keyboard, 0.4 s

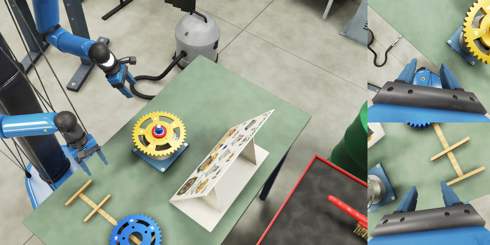R -310 1210 657, 33 91 -26, -80 13 -58, 60. L -203 1145 983, 42 91 2, -9 6 -99, 60. Base. Camera 2179, 1 82 58, 100 -1 0

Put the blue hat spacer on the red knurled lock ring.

esc
